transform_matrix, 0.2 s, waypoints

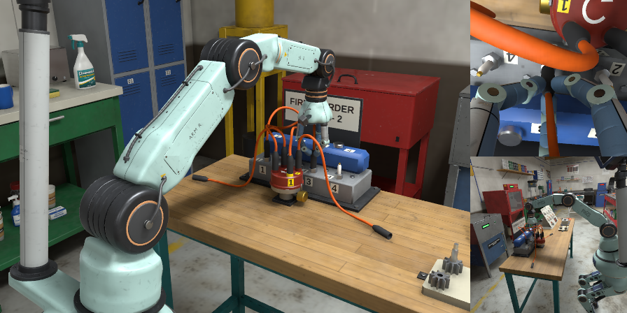R 609 -34 936, 1 0 -100, 38 93 1, 9, tips 0 -12 146, 10 6 147, -11 7 146. Base. Camera -488 -601 1392, 74 57 -36, 61 -80 -2
matrix: -0.927 0.376 0.009 0.609 0.376 0.927 0.005 -0.034 -0.007 0.008 -1.000 0.936; gripper: 0.009; thumb: 0.000 -0.012 0.146; index: 0.010 0.006 0.147; middle: -0.011 0.007 0.146
base: 0.000 0.000 0.000

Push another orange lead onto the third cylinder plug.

matrix: -0.926 0.377 0.000 0.609 0.377 0.926 0.002 -0.034 0.001 0.002 -1.000 0.921; gripper: 0.026; thumb: 0.000 0.013 0.130; index: -0.022 -0.013 0.119; middle: 0.022 -0.013 0.120
